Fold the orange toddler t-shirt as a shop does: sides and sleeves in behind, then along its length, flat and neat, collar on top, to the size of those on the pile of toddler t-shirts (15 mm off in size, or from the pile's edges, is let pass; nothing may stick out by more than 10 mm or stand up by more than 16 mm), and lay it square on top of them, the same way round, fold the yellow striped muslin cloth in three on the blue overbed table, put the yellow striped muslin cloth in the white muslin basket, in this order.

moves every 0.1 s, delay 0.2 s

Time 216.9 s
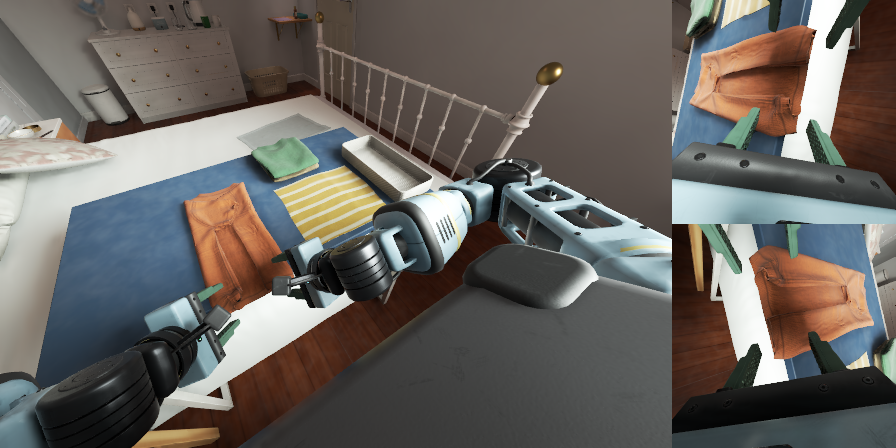C548 R473608307432567530461433563066e576568330 L450608293505568573539566436066e380562215 E469549

R497503506503500501500 L497502505502500502500
R496502506503500501500e501510496 L497501506503500502500
R493499501502499502500e504532486 L499501506503501501500e503517494
R494499501501499502500e508551474 L499501505e506532486
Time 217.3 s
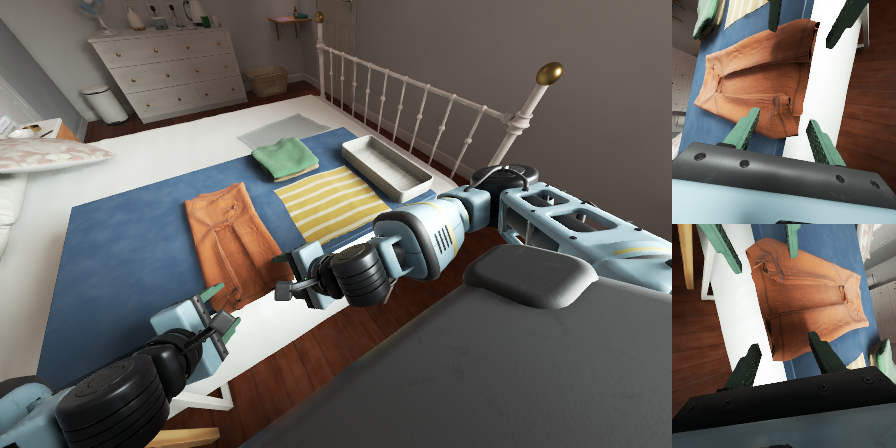C548 R472610309431564533463429560066e577571329 L449609295503565576537570439066e381564215 E469549

R500502506501501500500e511555467 L497501503e509539482
R503503509e509540472 L497500504501500501500e514543481
R501502507e505523482 L496501504e518544481
R499500504501500501500e501510492 L496501502e513528487
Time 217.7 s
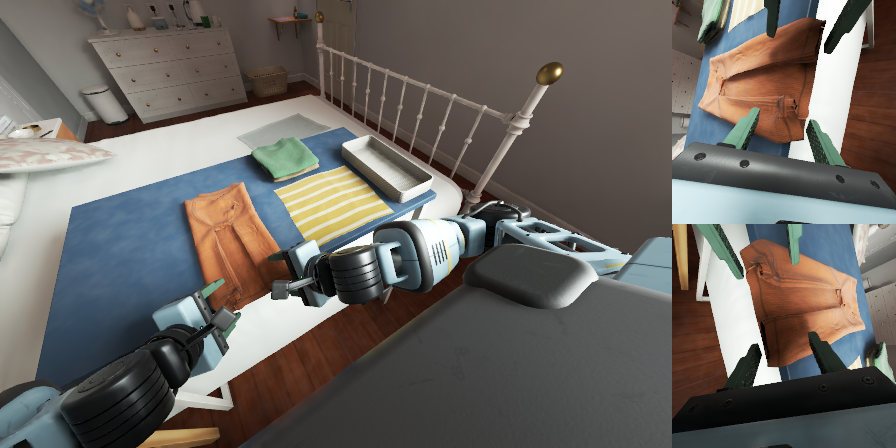C548 R470610311430563534463428559066e580591317 L448610297503563577536572440066e385580208 E469549

hold
hold
hold
hold
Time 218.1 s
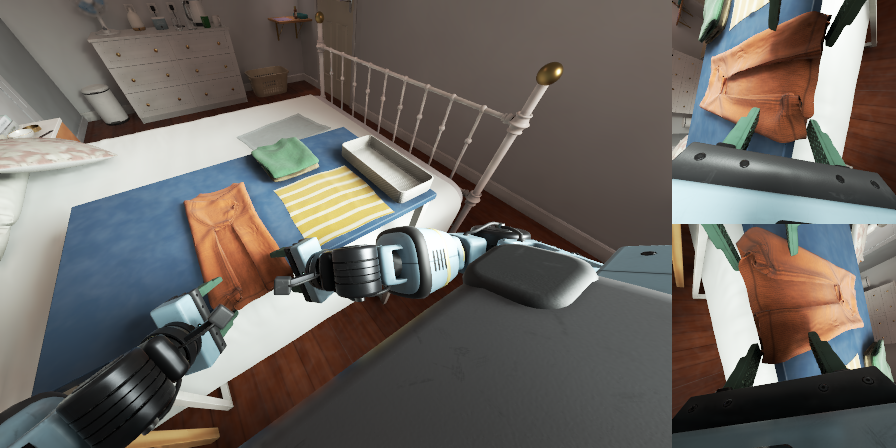C548 R470610312429562534464427558066e581593315 L447610298502562578535573441066e388587204 E469549

hold
L501501500
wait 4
R500497500 L500497500
R500494499 L500494500
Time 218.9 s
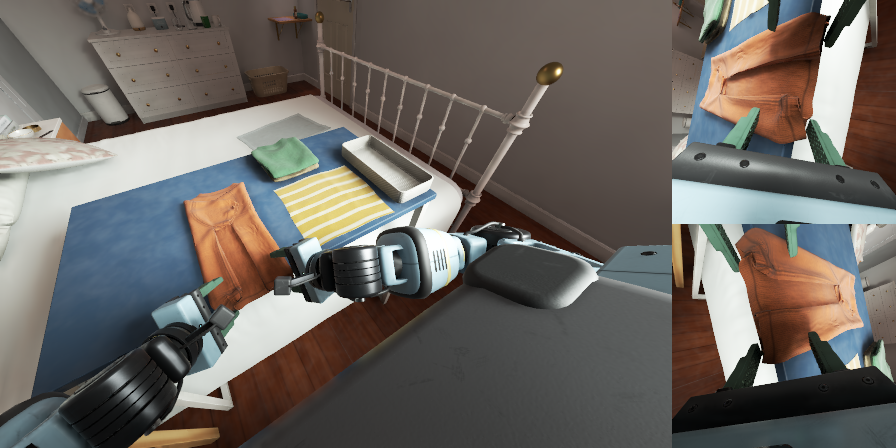C548 R470610312429562534464427558066e581593315 L447610298502562578535573441066e388587204 E469549

R499492499 L500492500500499500500
R499491500499501499500 L500491500
R499490500 L500489501499500499500
R499489500499500500500 L500489501
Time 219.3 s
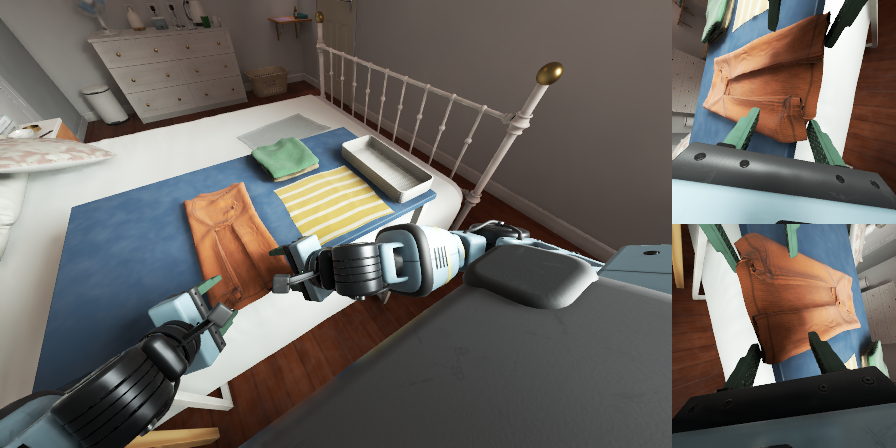C548 R470607312430563534464427559066e579592316 L447607298501562578536573441066e388586206 E469549

R499490500499500500500 L500490501499500499500e497492506
R499492501498500499500 L499492501
R498493502498500499500 L498493503498500499500
R498494504498500499500 L497494504497500499500
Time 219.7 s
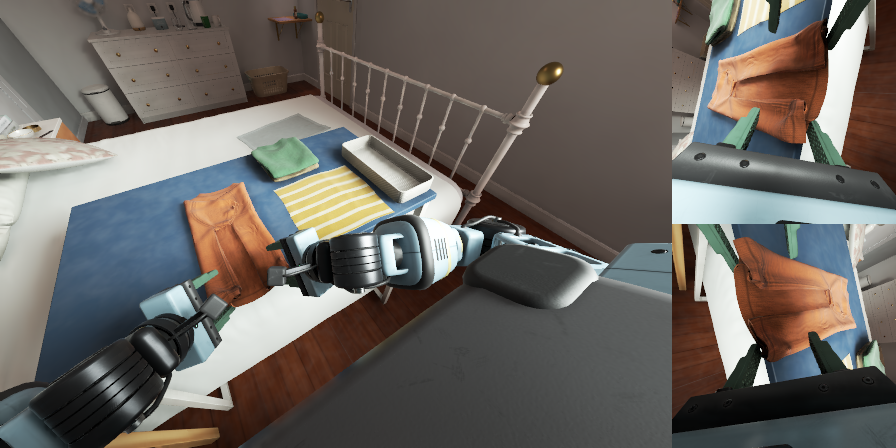C548 R469602312430564533464429560066e577591318 L447602298503564577537571440066e387583208 E469549

R498496505498500499500 L497495505498500499500
R498497504498500499500 L498497504499500499500
L499499502
hold
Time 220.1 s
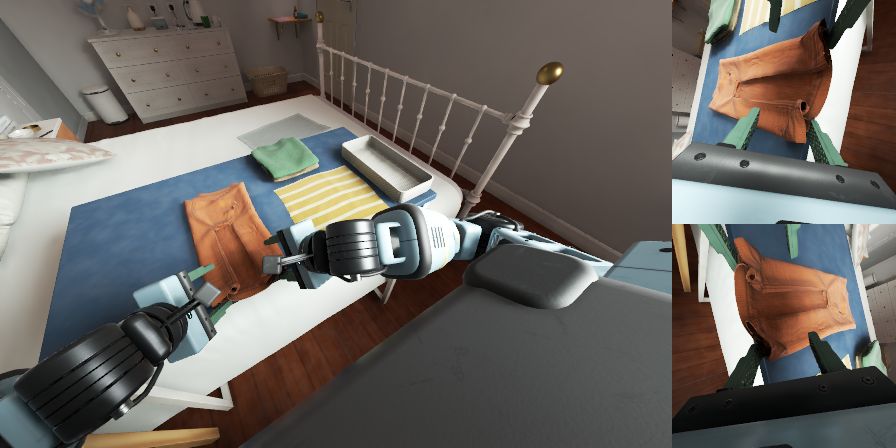C548 R469600314431566531463431562066e576589319 L446601300504566575538569438066e386581210 E469549

hold
hold
hold
L499500500
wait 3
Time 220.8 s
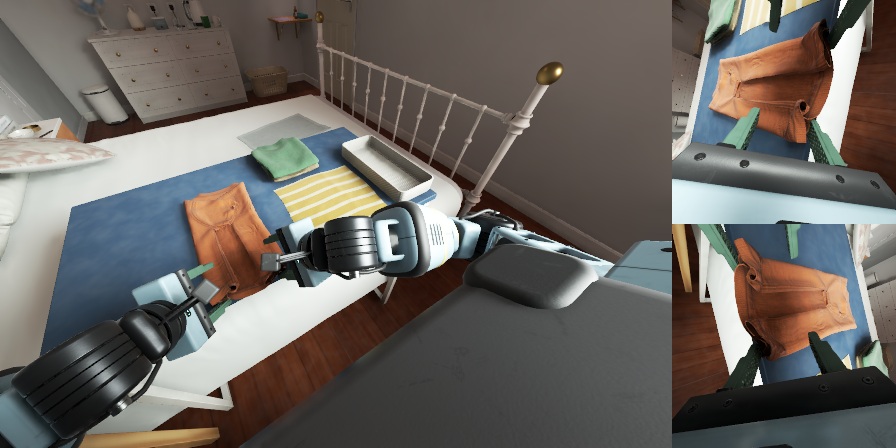C548 R468600314432566531462431562066e575589320 L445600300504566575538569438066e386581210 E469549

R500501500500500500497 L500501500500500500497
L501501499
R501502499500500500497 L501502499500500500497
L501501499
R501501499500500500497 L501501499500500500497
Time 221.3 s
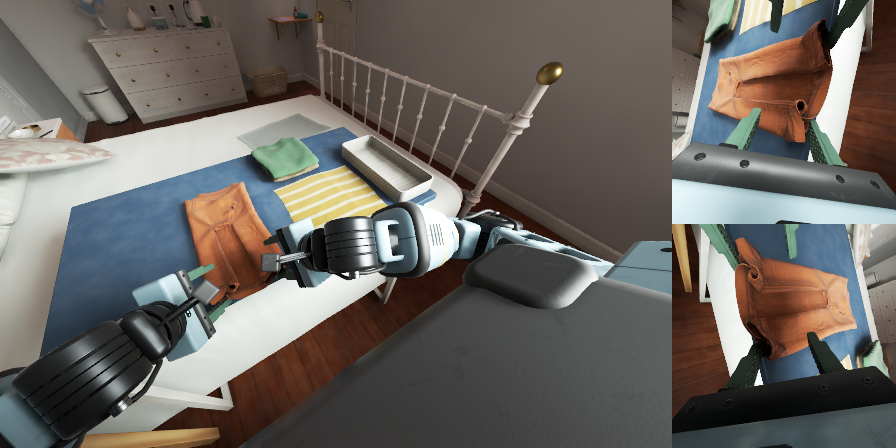C548 R469601314432566531462431562060e576589319 L446601300504566575538569438060e386581209 E469549

R501501499 L501501499
R501502499500500500497 L501502499500500500497
R501502499 L501502498
R501501498500500500497 L501502498499500500497
